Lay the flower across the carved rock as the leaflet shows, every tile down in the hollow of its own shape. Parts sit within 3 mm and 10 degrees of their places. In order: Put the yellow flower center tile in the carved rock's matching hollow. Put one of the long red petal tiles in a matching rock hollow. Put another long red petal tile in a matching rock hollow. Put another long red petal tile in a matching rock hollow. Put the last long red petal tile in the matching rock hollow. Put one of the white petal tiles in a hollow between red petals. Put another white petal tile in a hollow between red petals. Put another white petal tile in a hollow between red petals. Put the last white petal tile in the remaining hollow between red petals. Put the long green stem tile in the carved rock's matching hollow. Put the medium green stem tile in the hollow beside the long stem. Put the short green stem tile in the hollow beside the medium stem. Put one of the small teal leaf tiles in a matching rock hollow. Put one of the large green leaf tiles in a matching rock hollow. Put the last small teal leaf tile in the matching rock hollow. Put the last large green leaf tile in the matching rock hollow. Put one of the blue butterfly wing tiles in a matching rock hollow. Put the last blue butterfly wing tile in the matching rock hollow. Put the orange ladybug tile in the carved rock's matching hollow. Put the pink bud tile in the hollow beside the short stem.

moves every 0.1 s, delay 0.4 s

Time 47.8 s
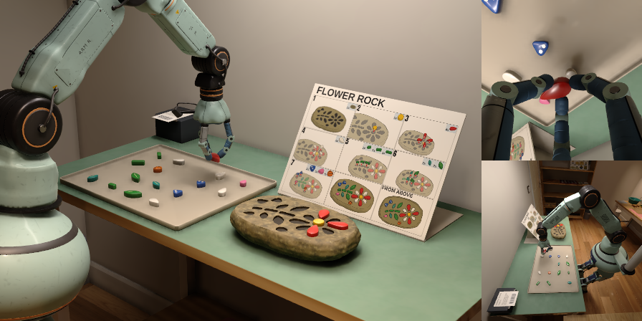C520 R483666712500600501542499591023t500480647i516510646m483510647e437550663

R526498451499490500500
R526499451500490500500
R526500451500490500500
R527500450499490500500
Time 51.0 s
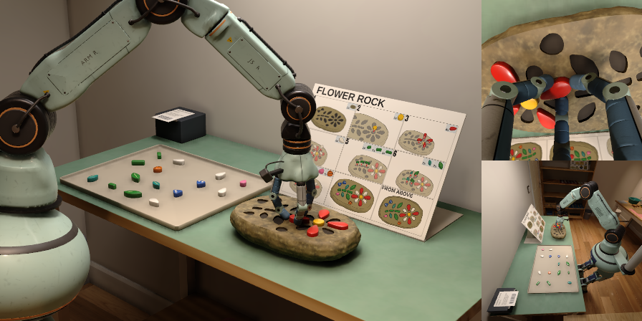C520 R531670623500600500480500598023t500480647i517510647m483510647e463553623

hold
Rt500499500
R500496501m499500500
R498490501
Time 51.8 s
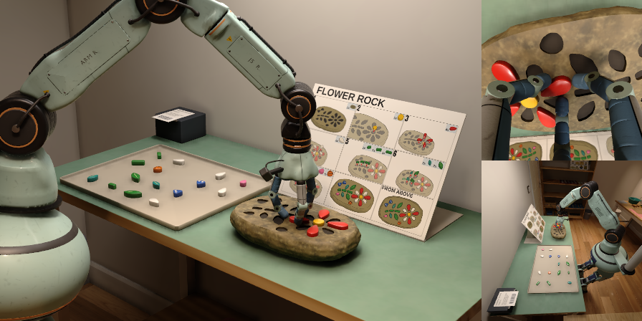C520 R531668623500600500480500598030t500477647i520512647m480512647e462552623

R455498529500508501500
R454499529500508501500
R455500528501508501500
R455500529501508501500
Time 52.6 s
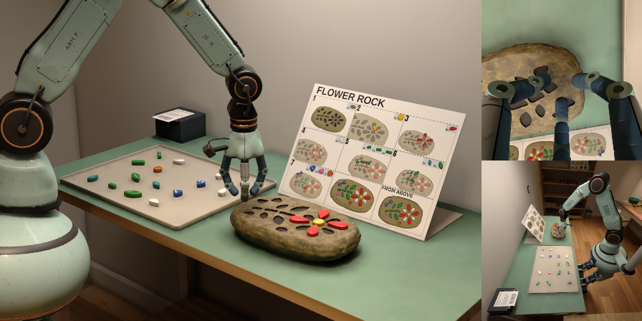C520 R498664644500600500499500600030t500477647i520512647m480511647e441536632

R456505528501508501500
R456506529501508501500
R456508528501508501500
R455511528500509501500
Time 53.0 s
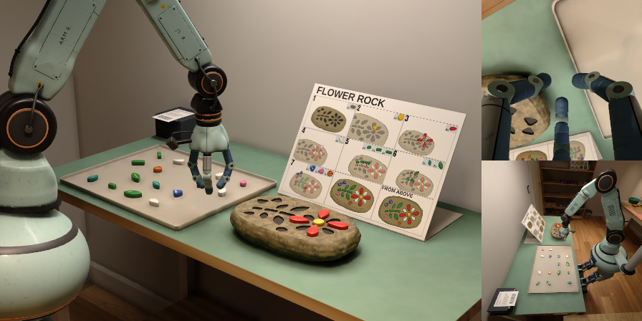C520 R478665656501600499511501599030t500477647i520512647m480511647e431532636

R459513526500508501500
R464515523501507501500
R473516518501506501500
R484516511501504501500
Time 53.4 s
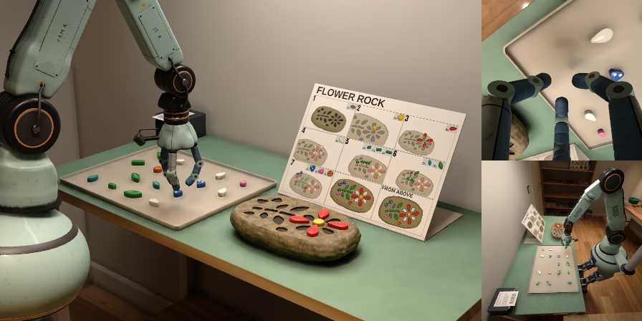C520 R459668668501600499523501597030t500477647i520512647m480511647e425530641

R492512506501502500500
R497506502
hold
hold
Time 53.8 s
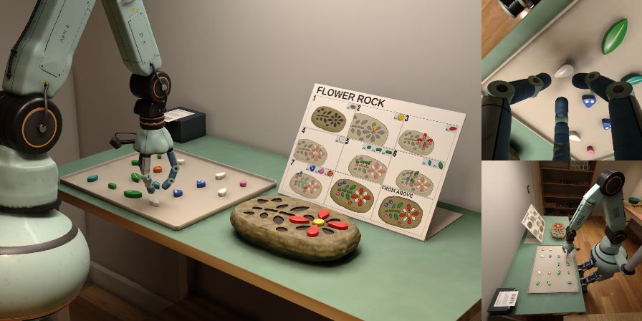C520 R447675676500600500532500595030t500477647i520512647m480511647e424533648

hold
R500505501
R500510501500499500500
R500513500
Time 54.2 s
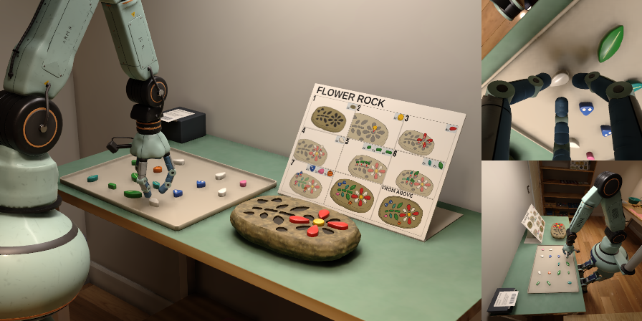C520 R446677677500600500533500595030t500477647i520512647m480511647e424534650

R500512500
R500509500
R500506500
hold
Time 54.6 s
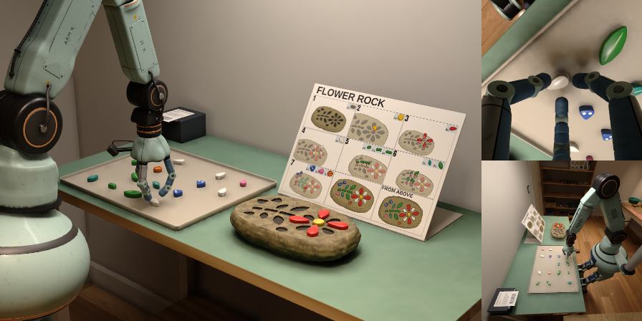C520 R446680677500600500532500595030t500477647i520512647m480511647e426536652

hold
hold
Rt500505500i496497500m505497500
hold
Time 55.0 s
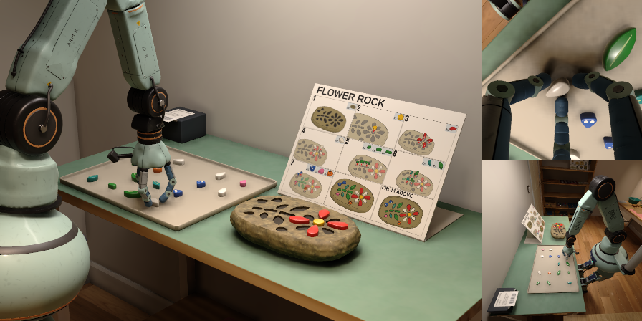C520 R446683677500600500532500595030t500477647i520512647m480511647e428538654

Rt500505500i496497500m505497500
Rt500505500i495497500m505497500
Rt500503500i495497500m503498500
Rt500501499i499499499m502499499
Rt500504498i495498497m506496497
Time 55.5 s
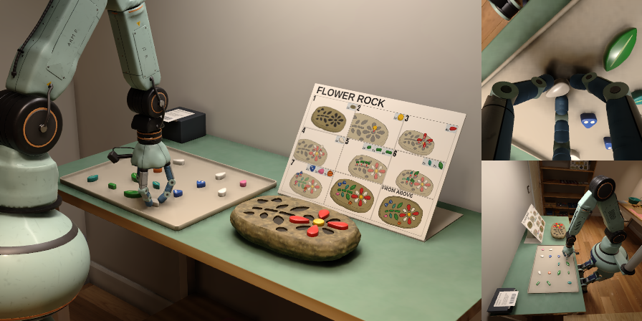C520 R446683677500600500532500595022t500481647i517510647m484509647e428538654

Ri496498497
R501497500
R501490500m505497497
R506482497
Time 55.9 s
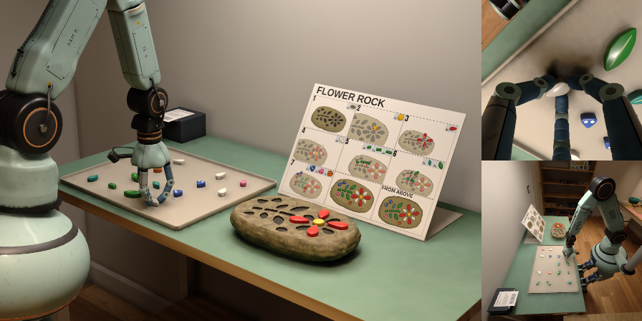C520 R446683677500600500532500595019t500482647i515508647m485509648e428538654

R516476491500501500500
R528474485500503500500
R538477480499504500500
R546481476499504500500
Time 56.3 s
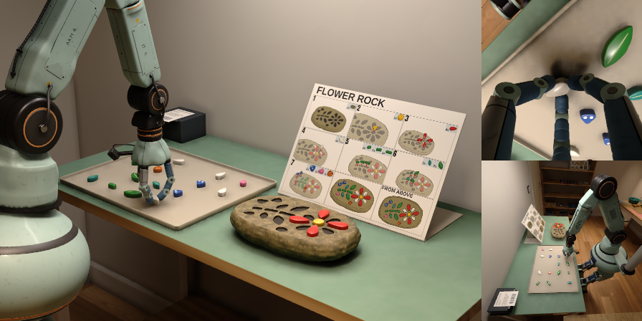C520 R447679676500600500532500595018t500483647i515508646m485509647e426535651

R549485475500504500500
R550488474500504500500
R549491474499504500500
R549493474499504499500
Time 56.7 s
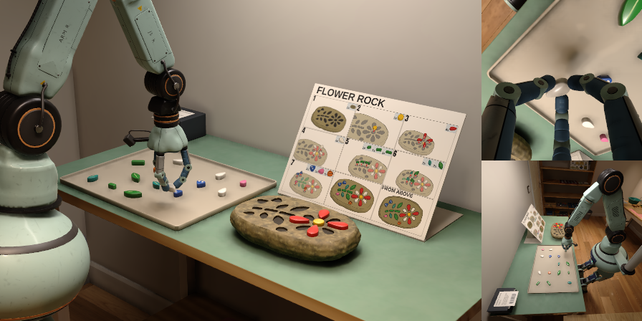C520 R462669668500600500536500593018t500483647i515508646m485509647e427531641

R550495474499504499500
R550497474499504500500
R550499474499504500500
R550499474500504499500
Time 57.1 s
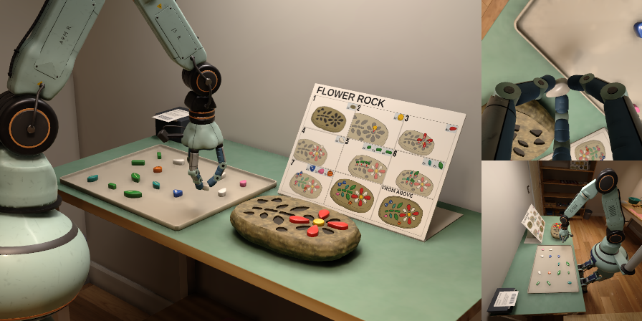C520 R481665659499600501541500591018t500483647i515508646m485509647e432532637

R550500473500504499500
R550500473499504499500
R551501473499504499500
R548501475500504499500
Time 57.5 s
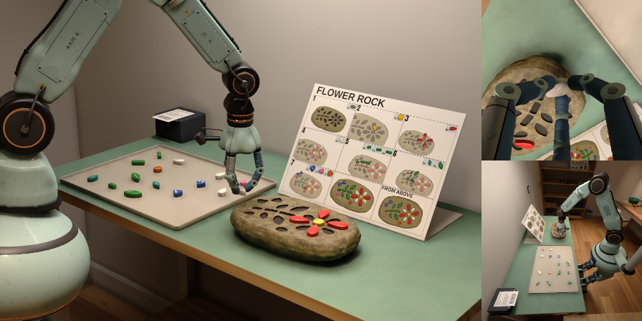C520 R506663646499600501547500588018t500483647i515508646m485509647e446539632

R542503478500504499500
R533505483500503499500
R524507488500502499500
R514506493
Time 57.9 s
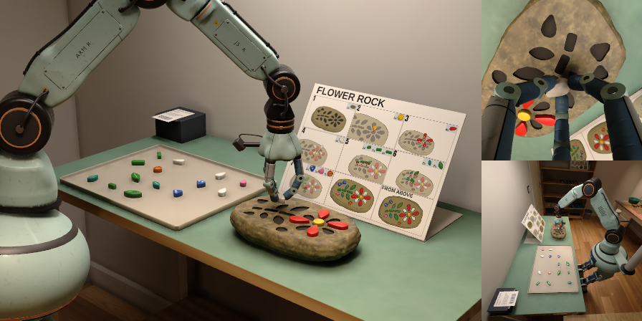C520 R525663636499600500552500586018t500483647i515508646m485509647e455546629

Rm504496498
hold
hold
R500502500
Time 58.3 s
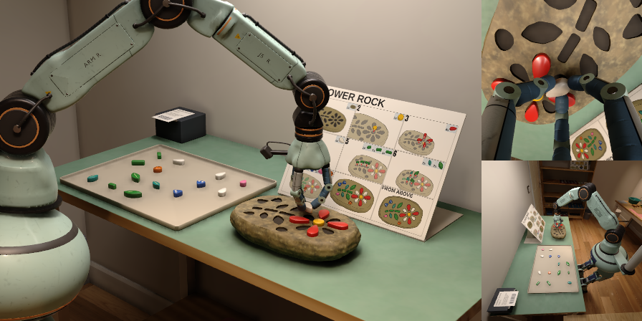C520 R538666629500600500555500583018t500483647i515508646m485509647e465556624

R500504500500501500500
R500506500
R500506500
R500506500
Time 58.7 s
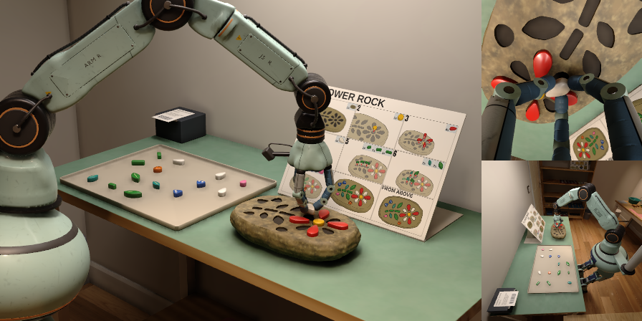C520 R538666629500600500555500583018t500483647i515508646m485508647e465556624

R500504500
R500502500
hold
hold
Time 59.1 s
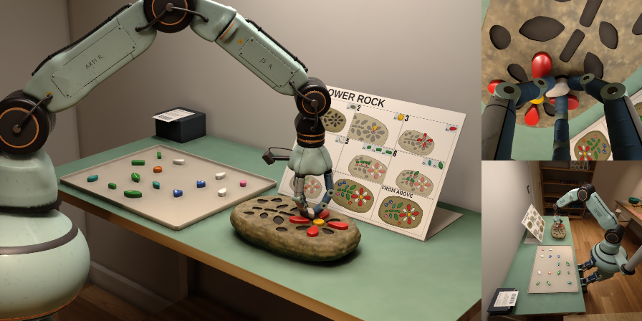C520 R538668629500600500556500583018t500483647i515508646m485508647e466557624

Rt500502499i499499499m502498499
R500500500t500499500i499500500m501500500
Rt500498500i502501500m498501500
Rt500497500i503502500m497502500
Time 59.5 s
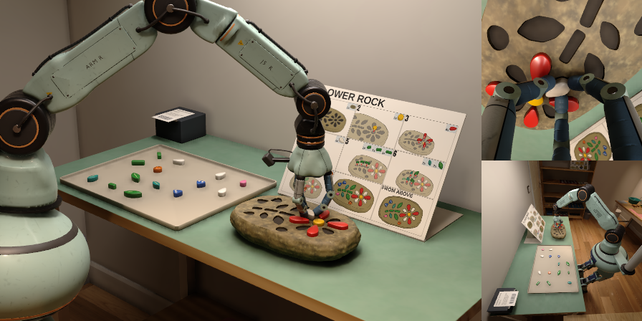C520 R538669629500600500556500583018t500483647i515508646m485508647e466558624

R500500500t500497500
Ri501501500
Rt500497501m497501501
Rt500497501
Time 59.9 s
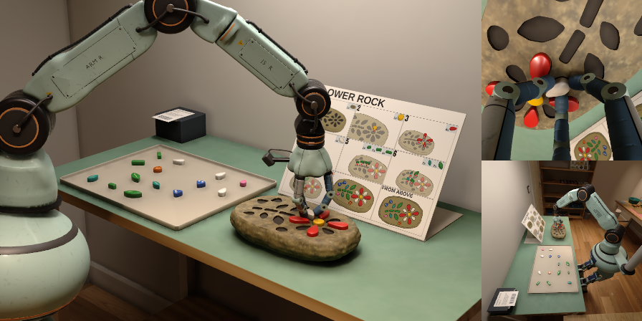C520 R538669629500600500556500583021t500482647i516509646m485509647e466558624

R500497500m496502501
R499491502t500496501
R494487510t500498500
R486489523500501500500t500501500m500500499
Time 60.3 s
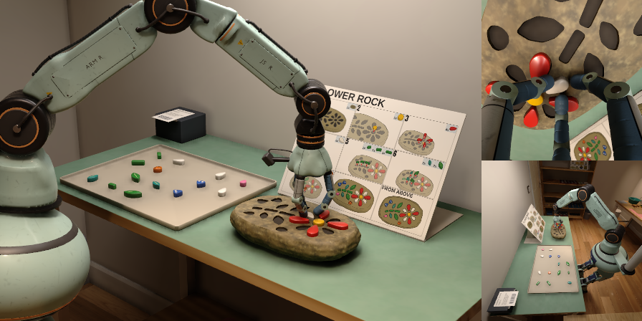C520 R538669629500600500556500583023t500481646i517510646m484509646e466558624

R480493535499502500500
R475496544500503500500i501500500m501500500
R473498548500503500500m501500500
R472500549500503501500
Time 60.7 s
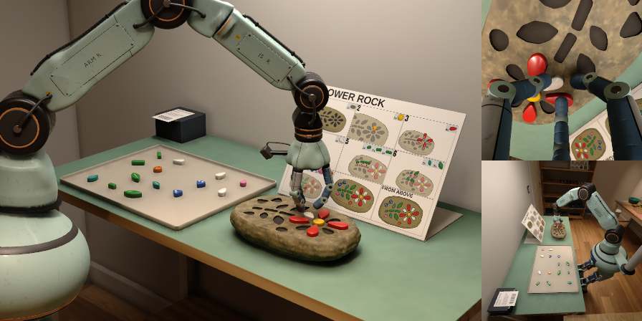C520 R537665632500600500556500583027t500477647i517510646m480511647e464556625

R472500548500503501500
R472500549501503500500
R473500548501503500500
R472501548500504501500
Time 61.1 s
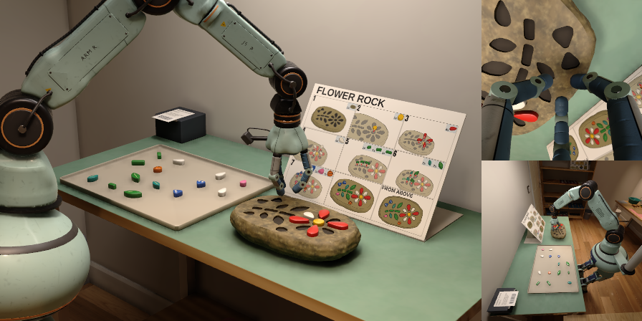C520 R526664651501600499559500580026t500479647i518510646m481511647e458550634

R472503549500504501500
R472504549501503500500
R472505549501503500500
R473506547500503500500
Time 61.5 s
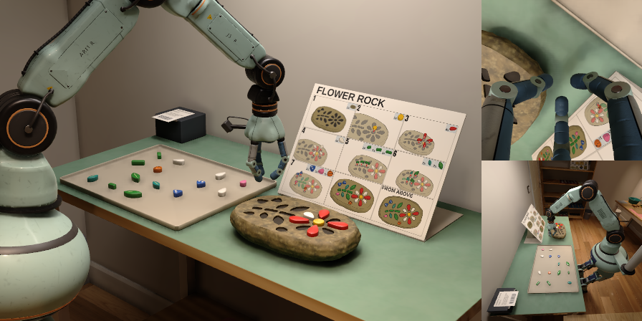C520 R513664672500600500563500577026t500479647i518510646m482511647e451548642

R473509548500503500500
R473511548501503500500
R475513544501503501500
R478515539501503501500
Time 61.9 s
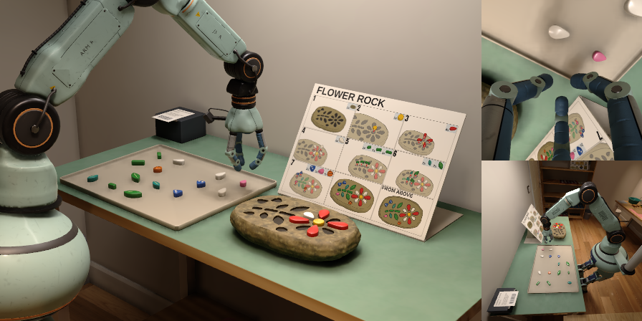C520 R501666693500600499567500574026t500479647i518510646m482511647e446549652

R483516529501502500500
R489516518501502500500
R495512509
R498506503
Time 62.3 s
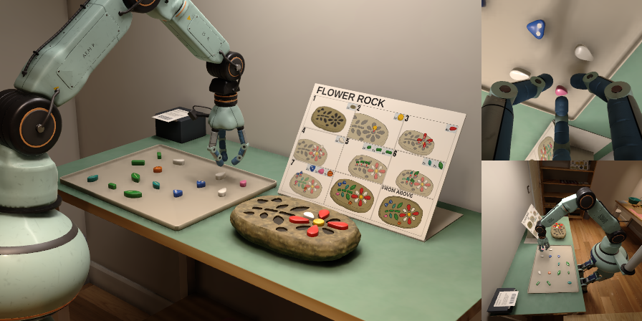C520 R489671715500600499571501570026t500479647i518510646m482511647e442555665

hold
hold
hold
R500505500500501500500t500498499i501501500m499501500
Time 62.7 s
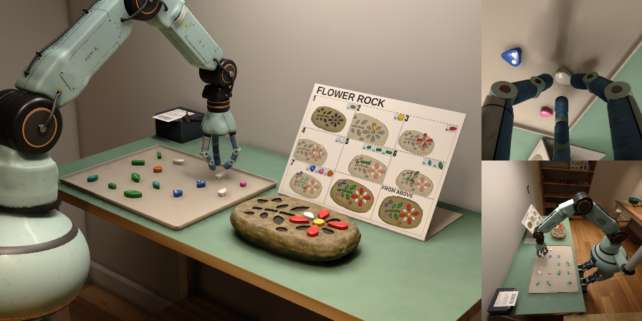C520 R485676720500600500572500569026t500479647i518510646m482511647e442559668

R500511500500502500500
R500513500500502500500t500498500
R501511500i501501500
R500509500
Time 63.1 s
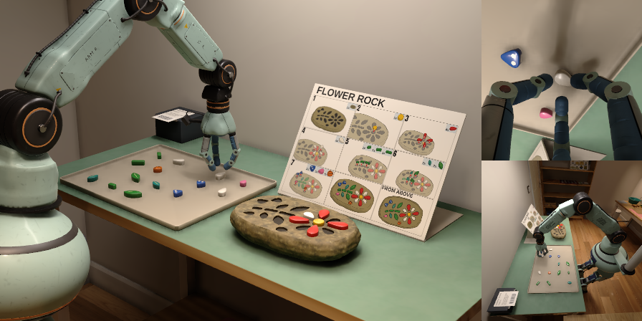C520 R485677720500600500572500569026t500479647i518510646m482511646e442559668

R500506500
R500503500
hold
hold
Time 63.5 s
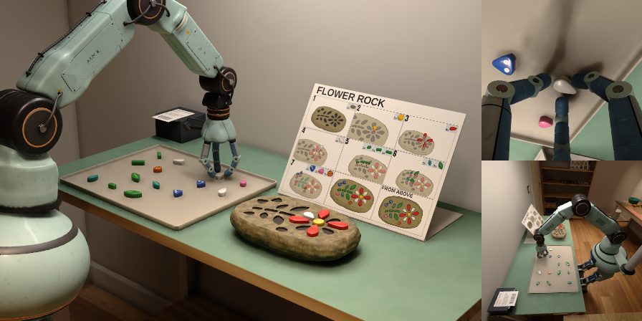C520 R485682720500600500574500567029t500477647i520511646m481511647e443562670

hold
Rt500505500i496498500m504497500
hold
Rt500506500i496498500m504497500
Rt500505500i496497500m505498500
Rt500506500i496497500m505498500
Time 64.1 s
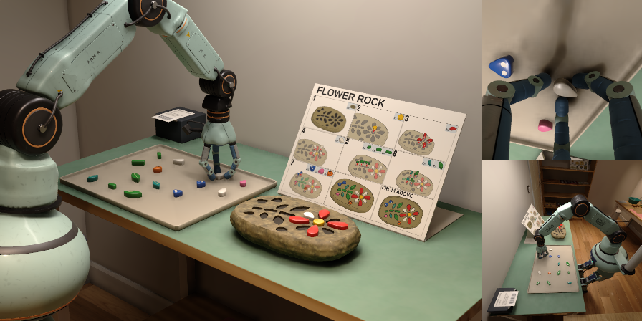C520 R485683720500600500574500567030t500477647i520512646m481511647e444562670

Rt500502499i499499499m502499499
Rt500504498i496497497m504497497
Ri495497497
R500496500
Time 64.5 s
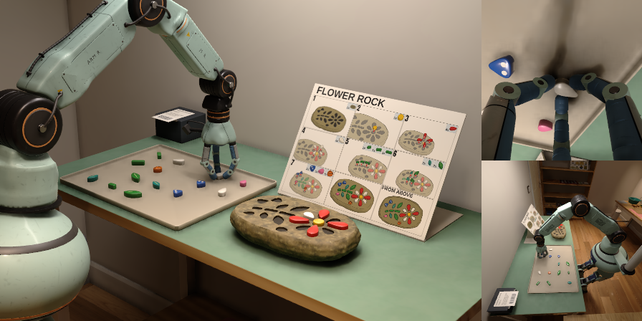C520 R485683720500600500574500567019t500483647i516509647m485509647e444562670

R500489500t500503498i496498498
R503482493
R507476483500501500500
R513474471500502500500
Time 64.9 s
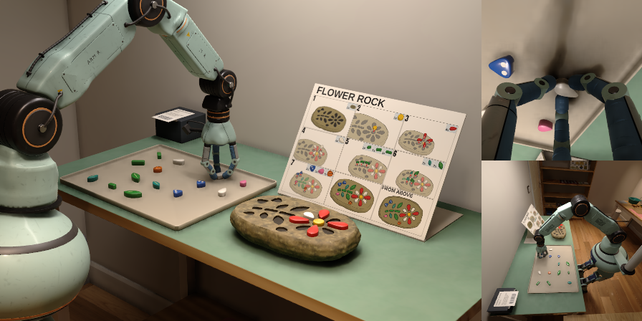C520 R485683720500600500574500567018t500484647i515509646m485509646e443562670

R518476460499503500500
R522480453499504500500
R522485452500504500500
R523488450500504500500
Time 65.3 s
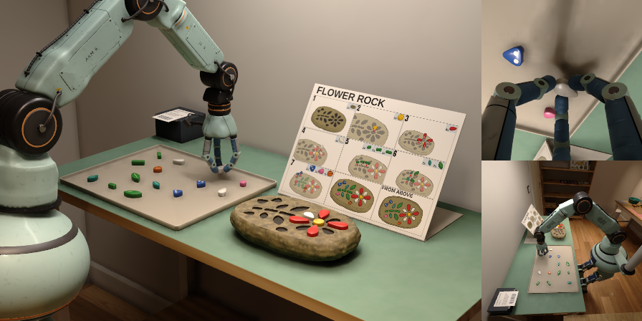C520 R487674715500600501575500567018t500483646i515509646m485508646e442555664

R523490449499504500500
R523493449499504500500
R523495449499504500500
R522496450499504500500
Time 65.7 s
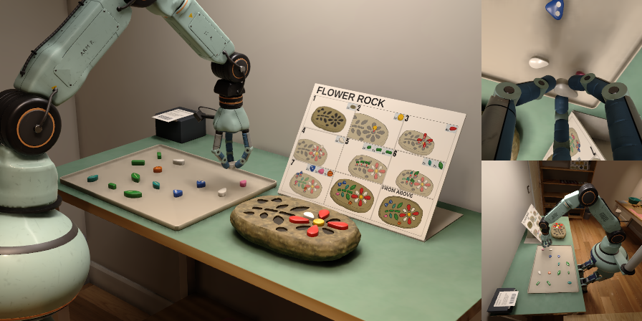C520 R496667698500600501578500563018t500483646i515509646m485508646e444549655

R522498450499504500500
R523499450500504500500
R523500449500504500500
R523500448499504500500
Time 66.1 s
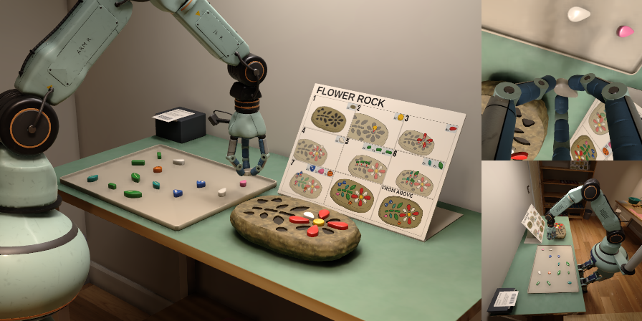C520 R507664672500600500582500558018t500483646i515509646m485508646e448545642

R523500449499504500500
R523500450499503499500
R523500449499503499500
R522500452500504500500
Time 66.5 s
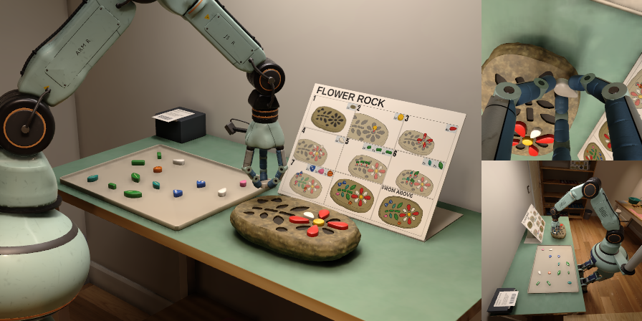C520 R516663653500600501585500553018t500483646i515509646m485508646e451545635

R520502456500504500500
R516505465
R511507476499502500500
R506506487
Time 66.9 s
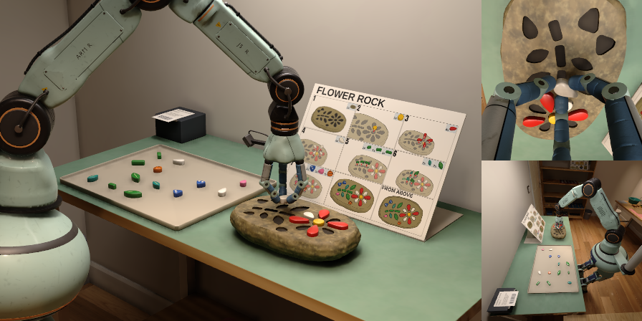C520 R526663631500600500587500549018t500483646i515509646m485508646e457547626

R502503495
hold
R500500500500500499500
hold
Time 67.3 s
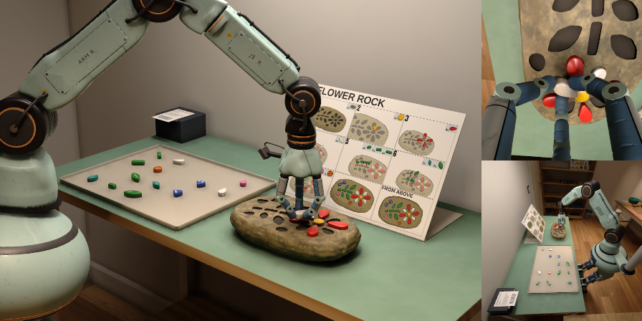C520 R533665615499600500589501545018t500483646i515509646m485508646e463553618

hold
R500502500
R500504500
R500506500
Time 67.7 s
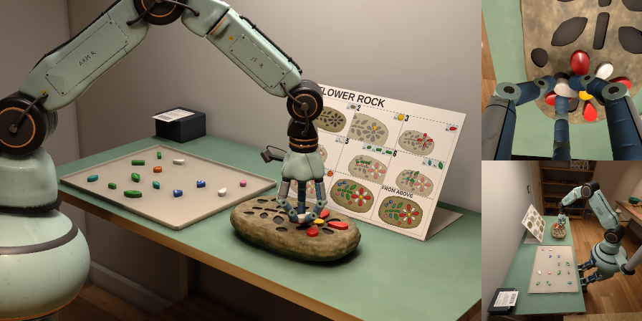C520 R534666614500600500590500545018t500483646i515509646m485508646e463552618

R500506500
R500506500
R500505500
hold
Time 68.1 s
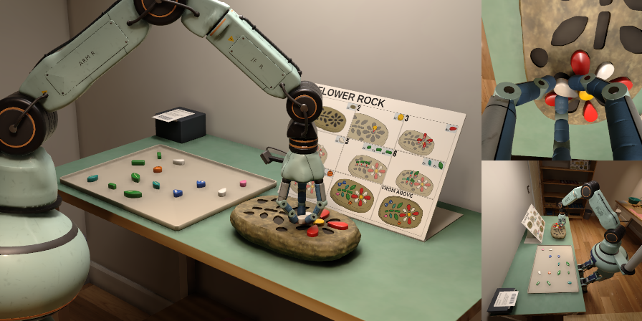C520 R534667614500600500590500545018t500483646i515509646m485508646e464553618

hold
hold
hold
hold
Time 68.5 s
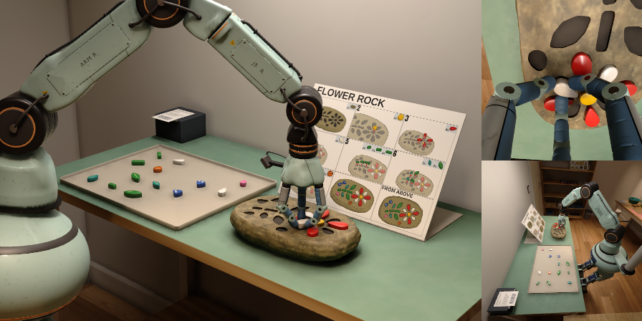C520 R534669614500600500590500545018t500483646i515509646m485508646e464554618

Rt500503499i497499499m503498499
Rt500501500i499500500m501499500
Rt500499500i501501500m499501500
R500500500t500497500i503501500m498501500
hold
R500500500m498501500
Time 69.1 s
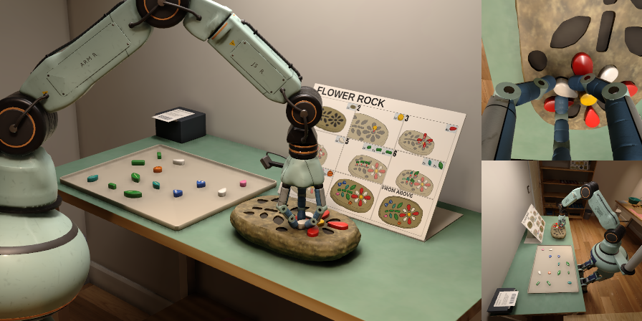C520 R534669614500600500590500545018t500483646i515509646m485508646e464554618

R500499500
R499494502m498501500
R497489505i501501500
R491488515500497500500t500499500
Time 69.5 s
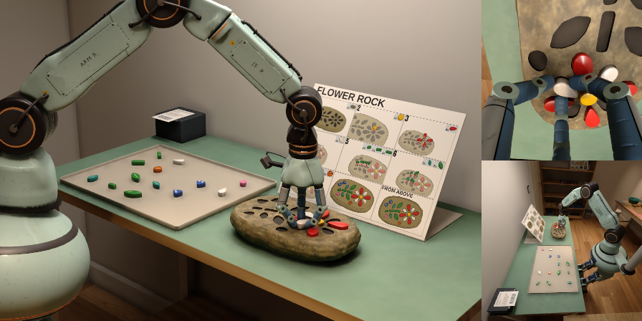C520 R534669614500600500590500545022t500480647i516509646m484509646e464554618

R484490527500494500500i500500501
R478494538500491500500
R475497544500489500500m500501501
R473499546500488501500
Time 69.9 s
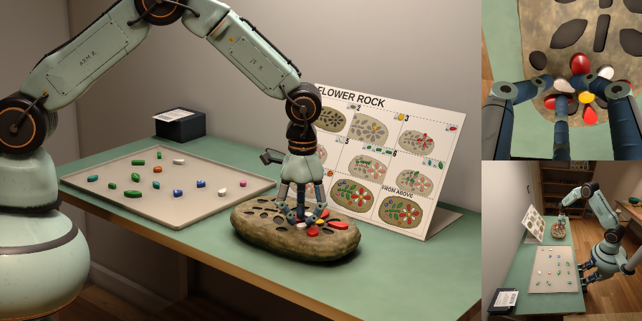C520 R532666616500600500589500545024t500480647i518510646m482510646e462551620

R472500547500488501500
R473502547500488500500
R473502546500488500500
R473503545501488501500
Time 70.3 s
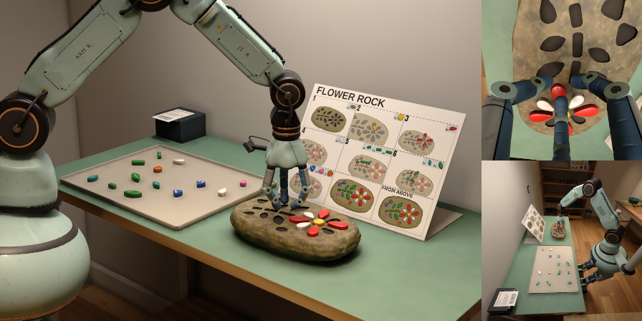C520 R524664630501600500583499555025t500479647i518510647m482510646e456546626

R473504545501488501500
R473506546500488500500
R474508545500488500500
R474510545501488501500
